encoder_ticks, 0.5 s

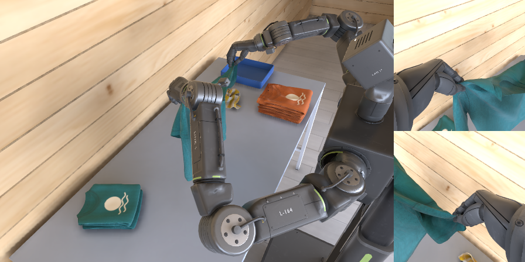R joints 132 62 -111 122 71 -46 63, 530 -160 424, 35 29 -89, 89 19 41, 0, tips 11 35 105, 18 41 105, 4 43 106, -10 38 102, -24 39 92. L joints 101 59 -66 111 83 -61 48, 532 156 482, 26 -44 -86, -90 21 -37, 0, tips 11 -35 105, 19 -40 105, 3 -41 107, -11 -38 102, -24 -40 92. Torso joints 742. Base. Camera 131 719 981, 40 -61 -68, -86 -51 -5
3550,2755,781,3431,2852,1529,2769,0,11,35,105,18,41,105,4,43,106,-10,38,102,-24,39,92,3195,2725,1300,3313,2996,1352,2595,0,11,-35,105,19,-40,105,3,-41,107,-11,-38,102,-24,-40,92,742,0,0,2048

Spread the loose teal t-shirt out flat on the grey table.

3471,2789,779,3436,2856,1643,2795,0,17,68,85,15,23,96,5,31,100,-10,38,102,-24,39,92,3229,2663,1299,3319,2911,1310,2801,0,17,-67,86,15,-23,96,4,-29,99,-11,-38,102,-23,-40,92,742,0,0,2048
